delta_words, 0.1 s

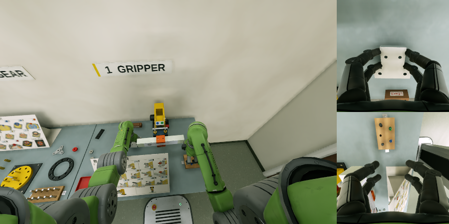R 121 665 247, 0 100 1, 9 1 -100, 58, tips 18 -37 147, 18 36 146, -18 37 147, -18 -38 147. L -284 894 422, 0 100 0, -100 0 -2, 49, tips 18 33 146, 18 -33 146, -18 -33 146, -18 33 146. Base. Camera 1682, 0 76 66, 100 0 0

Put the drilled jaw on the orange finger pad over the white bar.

R right 0 open 1t500500500i500500500m500500500r500500500 L right 2 up 7 tipaway 0 close 15t500475492i500538486m500537486r500463486 B500500500
